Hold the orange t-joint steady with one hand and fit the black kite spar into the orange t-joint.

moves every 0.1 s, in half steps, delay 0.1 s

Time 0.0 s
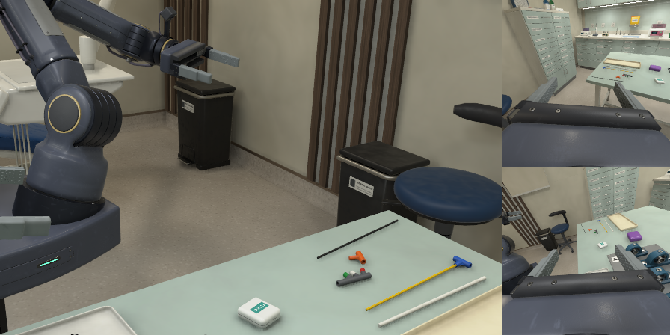C521 R439576413582521553551513415110e344510414 L488570575589515456454513412110e378525563

hold
R505502503 L503500495501502502500
R511504509498500501500 L507504487503504503500
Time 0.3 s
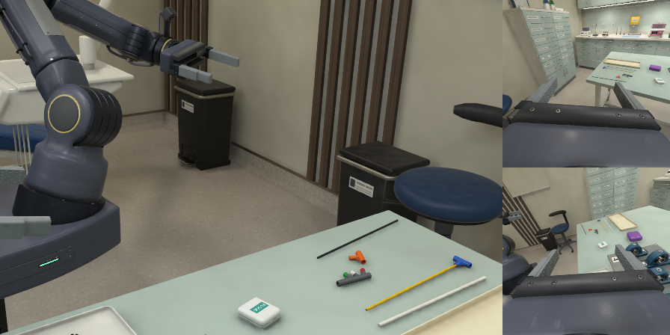C521 R439576413582521553551513415110e344510414 L488570575589515456454513412110e378525563

R524510518497498503500 L514508477506506505500
R536514527495496504500 L521512466509508508500
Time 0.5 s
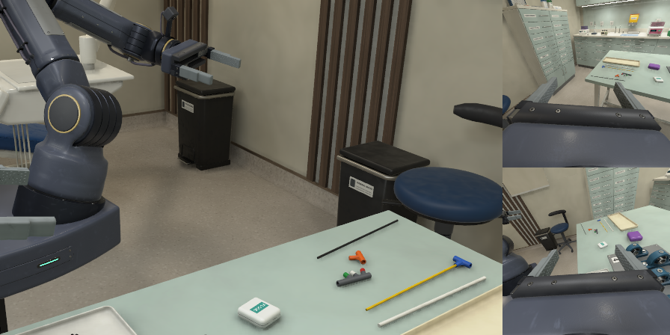C521 R441576414582522553551513415110e345510413 L489570574588517455452514413110e379524563

R549520535494496506500 L529516453514512510500
R562524546492496507500 L535520439517516514500
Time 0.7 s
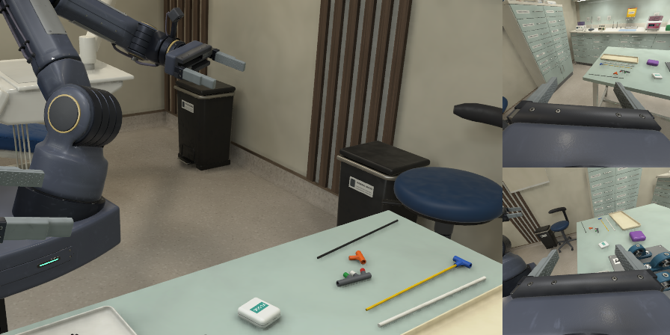C521 R445578417581524554553512416110e347510412 L492572570586521453449515415110e381522563

R574530555490496507500 L541524431517518516500
R579532559490496507500 L547526423518520517500
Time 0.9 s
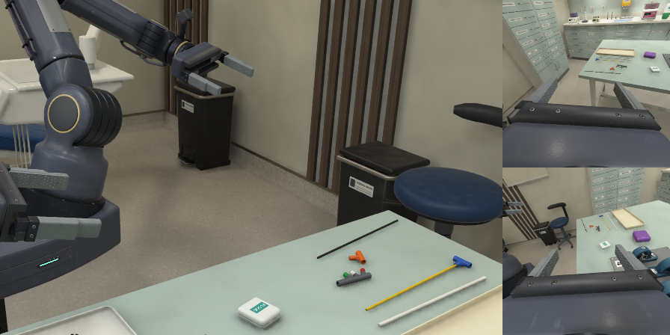C521 R452581422579528554554511416110e351511411 L496574563581528449443518420110e386519563

R580534561490496509500 L551528421520522519500
R581534559488494510500 L551530421520522519500
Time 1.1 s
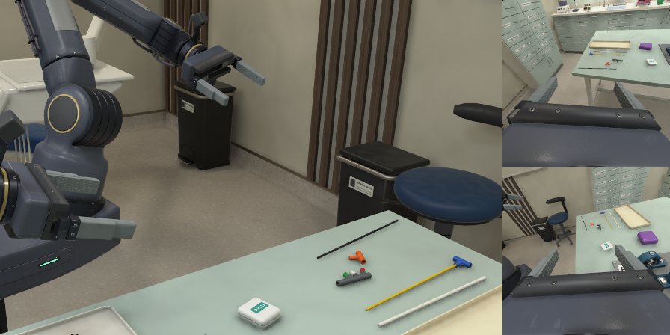C521 R461585428577532555555509417110e357512409 L501577554575537445436519426110e393515563

R582534561488494510500 L551530421520520519500
R582532561488496508460 L552530425518520517460
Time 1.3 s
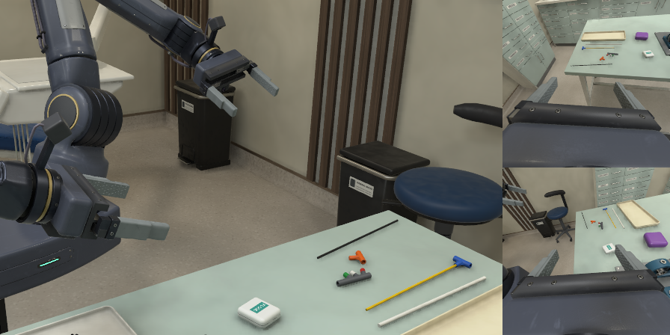C521 R470588435575537555557508418110e365514408 L507580546567547443429520433110e402511562

R579530559490496507460 L553532429515520516460
R579530559490494507460 L555534428515522516460
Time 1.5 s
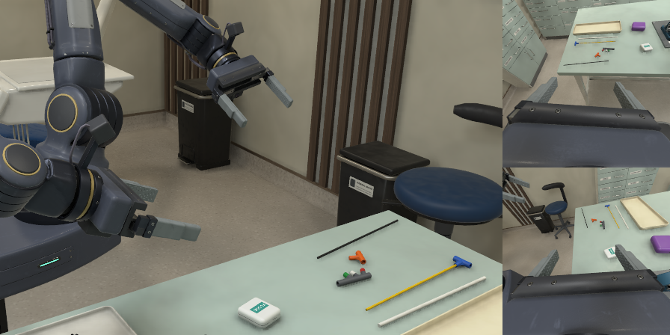C521 R479592441573542555558507419110e374517408 L512584538560555441423519439110e412508560

R582530561488494510500 L557534428515522516460
R582528561488496510460 L558534432515520516460
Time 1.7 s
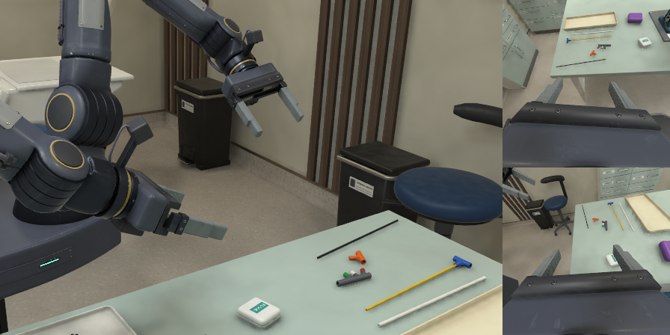C521 R485594446570545555559506420102e383519410 L517587532553560440418518445089e423505557

R580524561490496507460 L558536436513520515460
R580524561490494507460 L561536435510520514464
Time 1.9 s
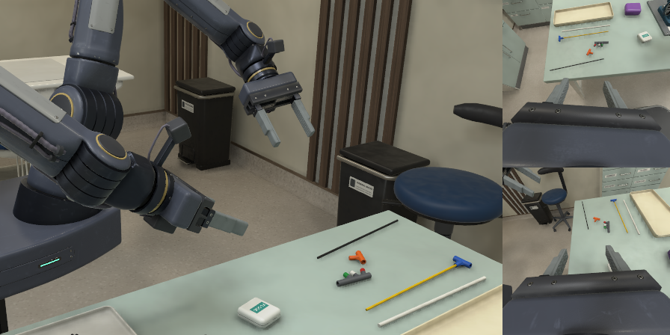C521 R496598454567551554561505421066e392521415 L525592523543568440412515454059e436504551

R579524559488494508467 L563536439510520514500
R577526560488496508500 L563536441510520512500
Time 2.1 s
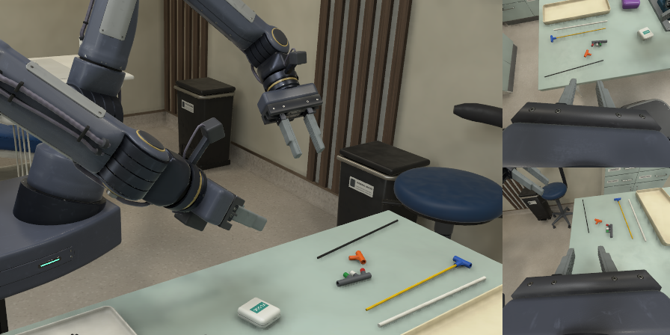C521 R505601460564555554563504422037e401524422 L532596516534573440408512462031e449504541

R577530560490496507500 L562540443507518510500
R576534556490496507500 L560542444507518510500
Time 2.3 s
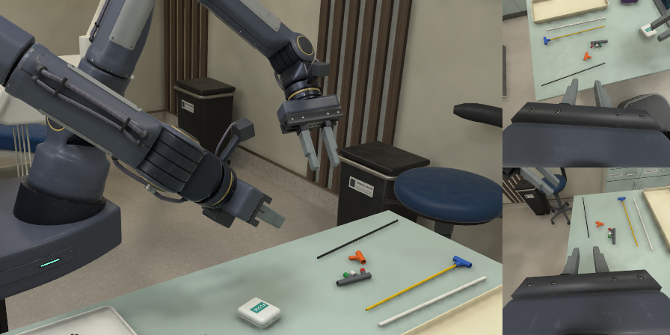C521 R514604467561559553564502423026e409527431 L539600510526576441405509469030e460507531

R572540555490494507500 L557546447507518510500
R563542549490496507500 L548544452507516508500
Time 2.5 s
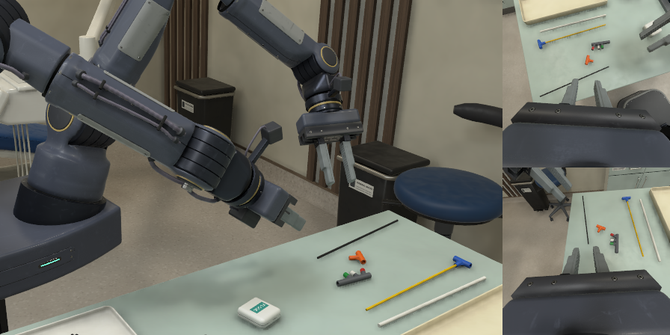C521 R522609473558563552566501425026e417533439 L546605504519579441403505476030e470512523

R553540542492496507500 L535542458504514507500
R540534536493498504500 L527536464504512505500
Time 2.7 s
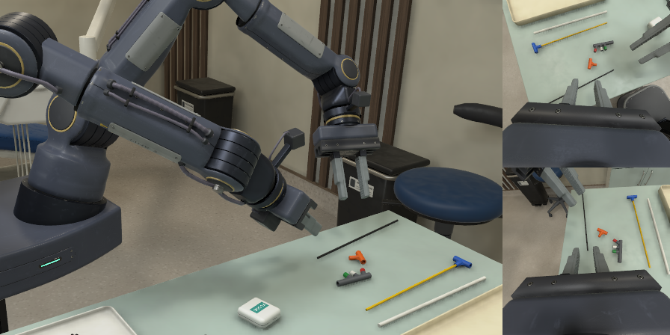C521 R529613478555567550567501426026e423540447 L551610499513581442402502482030e478518518

R528528523494498502500 L515528474503510503500
R517518516496498501500 L505518484503506501500
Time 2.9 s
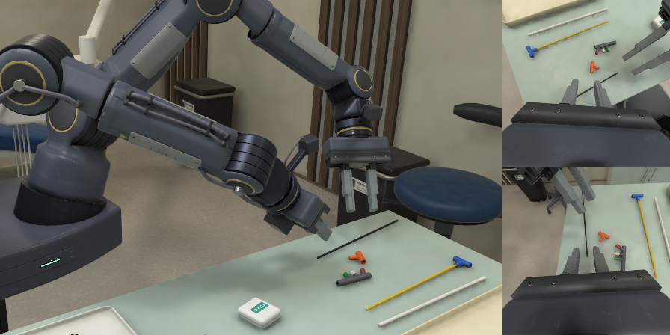C521 R533617481553569549568500426026e428547452 L554614495508582443401501486030e483522514

R509510508 L499510490
R501502504
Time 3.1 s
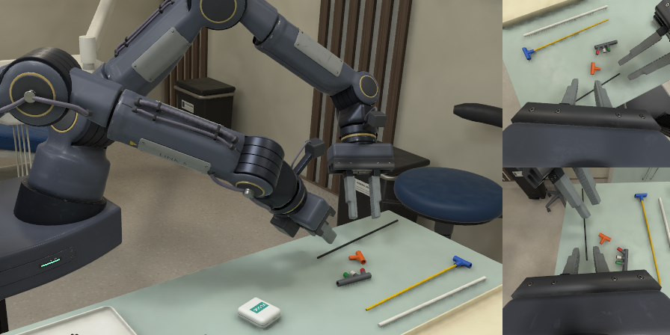C521 R535619483552570549568500427026e430552454 L554616494507582443401500488030e485525513

L497500499
L498498501
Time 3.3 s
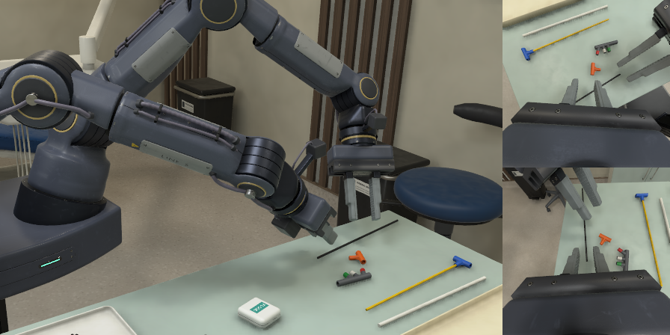C521 R536619483552570549568500427026e430553454 L554616493507582443401500488030e485525513

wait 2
R496498499
R494496500 L496494501
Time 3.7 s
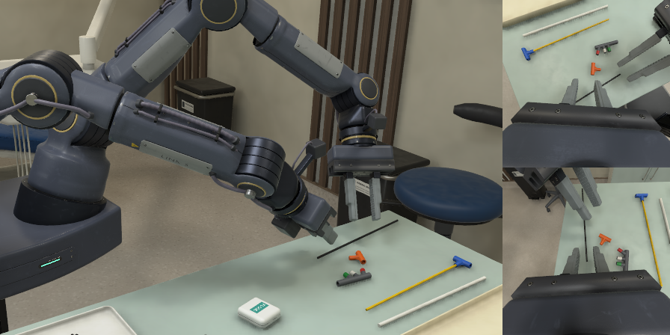C521 R536619483553569549568500427026e430553454 L554616494507582443401500488030e486525513

R494496500
hold
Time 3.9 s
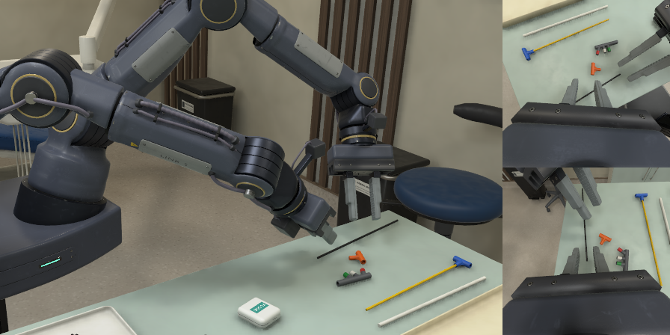C521 R535619483553569549568500427026e430552454 L554616494507582443401500488030e485525513

L496498499
hold
R498500501
R502506506
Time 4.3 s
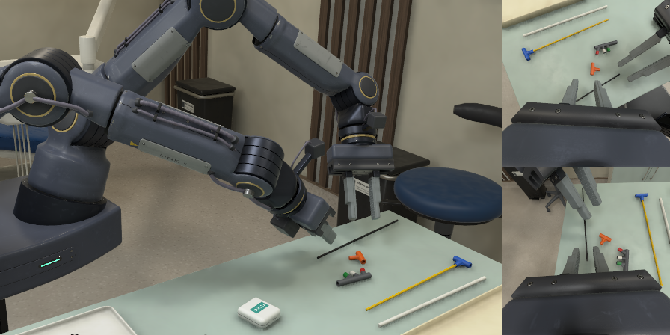C521 R535619483553569549568500427026e430552454 L554616494507582443401500488030e485525513

R508516512
R517526520
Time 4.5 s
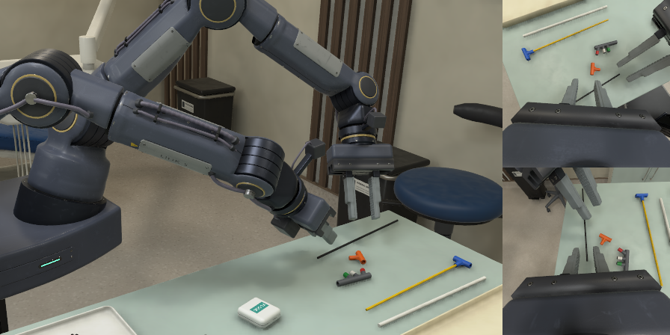C521 R536620483553569549568500427026e430553454 L554616494507582443401500488030e485525513

R522530523
R520530523
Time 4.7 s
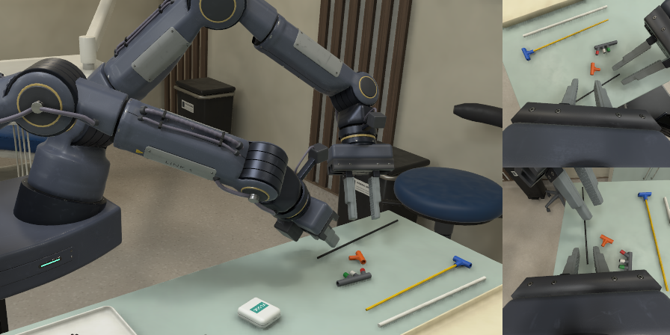C521 R537622484553570549568500427026e432557456 L554616494507582443401500488030e485525513

R514520517
R507510510
